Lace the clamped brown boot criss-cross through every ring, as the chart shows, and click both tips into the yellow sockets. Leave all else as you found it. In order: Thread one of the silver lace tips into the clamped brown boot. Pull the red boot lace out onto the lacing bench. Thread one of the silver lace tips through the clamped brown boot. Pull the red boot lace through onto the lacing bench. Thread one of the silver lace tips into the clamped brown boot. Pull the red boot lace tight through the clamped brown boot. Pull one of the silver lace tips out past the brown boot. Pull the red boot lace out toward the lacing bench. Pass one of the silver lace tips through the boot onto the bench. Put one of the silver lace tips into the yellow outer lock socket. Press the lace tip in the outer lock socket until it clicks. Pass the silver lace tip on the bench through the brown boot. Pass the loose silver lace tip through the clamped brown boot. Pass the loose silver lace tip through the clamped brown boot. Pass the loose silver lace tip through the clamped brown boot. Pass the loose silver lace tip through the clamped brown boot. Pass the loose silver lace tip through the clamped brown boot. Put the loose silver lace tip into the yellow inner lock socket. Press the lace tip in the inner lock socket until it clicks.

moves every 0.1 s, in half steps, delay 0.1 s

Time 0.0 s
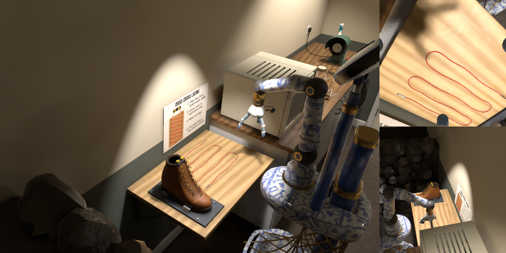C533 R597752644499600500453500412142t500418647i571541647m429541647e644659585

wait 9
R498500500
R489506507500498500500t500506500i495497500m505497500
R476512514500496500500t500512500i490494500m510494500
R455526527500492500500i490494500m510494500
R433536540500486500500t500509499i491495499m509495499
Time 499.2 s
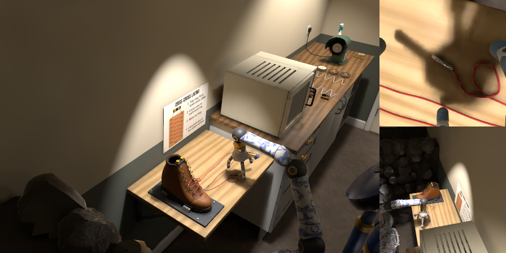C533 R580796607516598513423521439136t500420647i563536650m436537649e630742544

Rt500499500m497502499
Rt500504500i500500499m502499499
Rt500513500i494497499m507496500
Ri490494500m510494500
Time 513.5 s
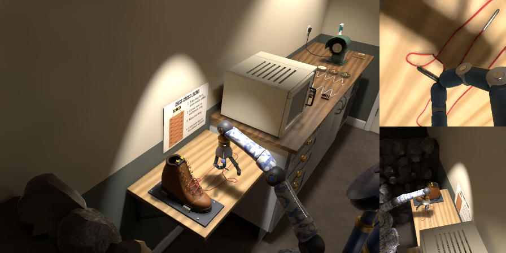C533 R554783590506600499419505558057t500408637i509500631m491500631e607750541

hold
hold
hold
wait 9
R495496497501504506500
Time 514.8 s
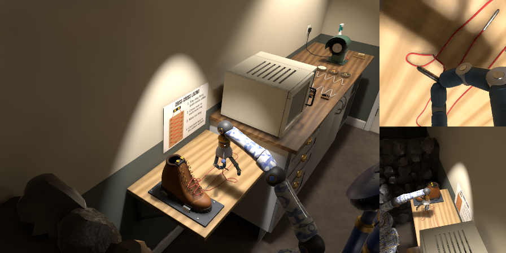C533 R554783590506600499419505558057t500408637i509500631m491500631e607750541

R488492493505510513500
R480484486507522529500
R473478480510530541500e584428464
R465470471508538553500
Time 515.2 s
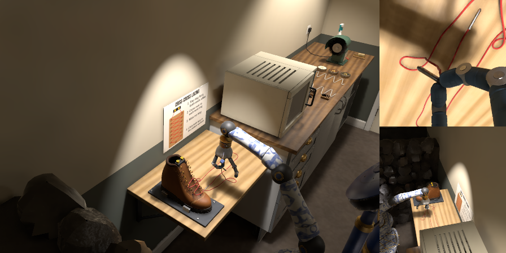C533 R550781588493600503426493566057t500408637i509500631m491500631e613744539

R457468467506542560500
R457468465500542564500
R455470467495542565500
R457474467488546562500
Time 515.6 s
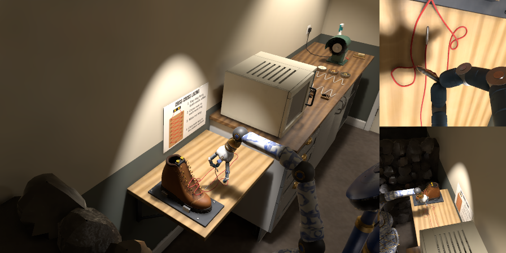C533 R541775582456589513457466584057t500408637i509500631m491500631e630730526

R460482468479548558500
R462490470469550550500
R465498473461550544500
R465502473456548541500
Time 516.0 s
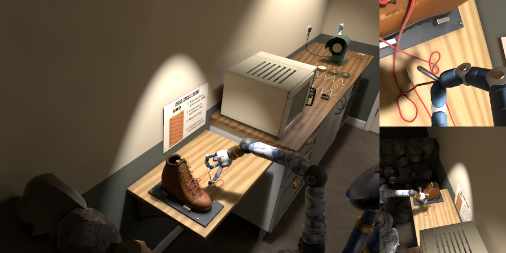C533 R532771576431570520502474597057t500408637i509500631m491500631e638724513

R467502473456544539500
R470502476457538535500
R475502479464532529500
R473504482474520520500
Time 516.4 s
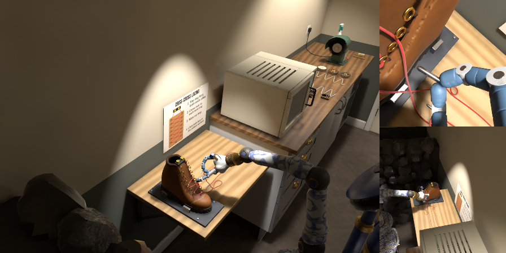C533 R525771571421557522534510594057t500408637i509500631m491499631e638722508

R473504480484512512500
R474506484
R476504485
R486502493
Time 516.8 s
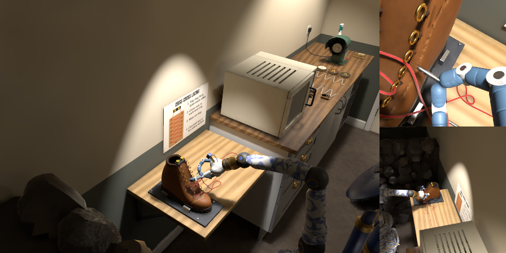C533 R520773567419554523540522589057t500408637i509500631m491499631e637723508

R495500497
hold
R500500500
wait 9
R500498498502502500500
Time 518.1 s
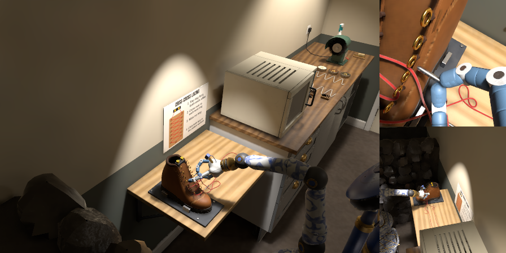C533 R518773566419554523540521589057t500408637i509500631m491499631e636723509

R500496498504504499500
R498496499504504499500
R498496499504504499500
hold
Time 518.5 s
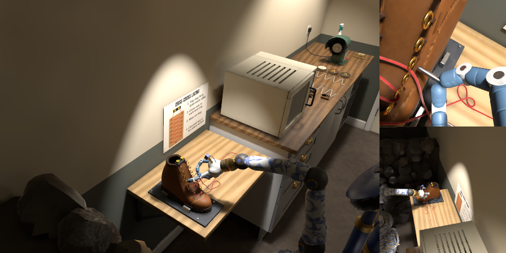C533 R518772566420554526542519589057t500408637i509500631m491499631e636723508

hold
hold
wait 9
R497500497502500500500
R494500493
